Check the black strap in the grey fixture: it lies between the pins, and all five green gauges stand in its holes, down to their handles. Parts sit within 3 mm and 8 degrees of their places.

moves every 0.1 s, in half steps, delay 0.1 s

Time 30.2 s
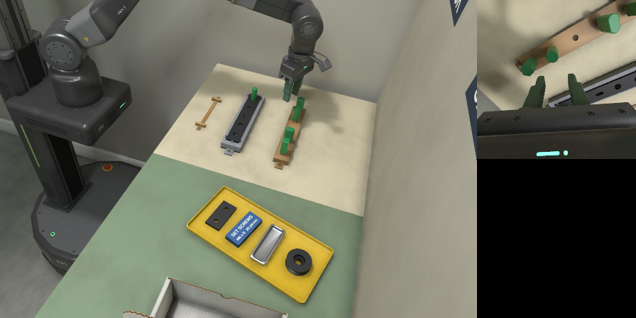C546 R557671478500600500437500422036e472579494

R521512485
hold
R500500500500500500500
hold
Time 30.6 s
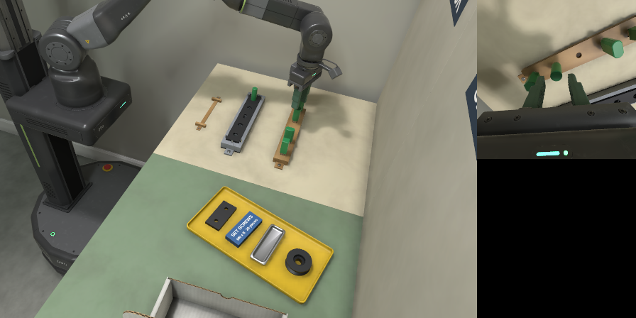C546 R560673476500600500438500422036e474582493

hold
R497508500
R497520500
R499532499
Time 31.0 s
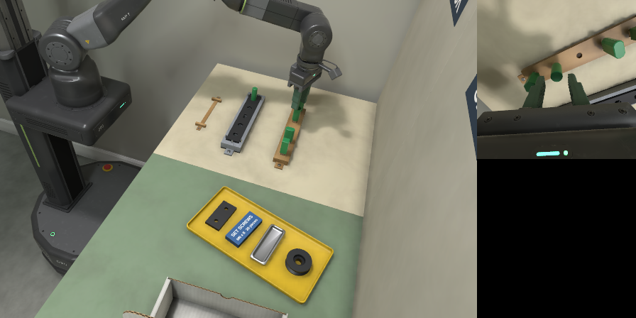C546 R560676476500600500438500422036e475583493

R499536499
R497530500
R497520500500500500464
R497510500
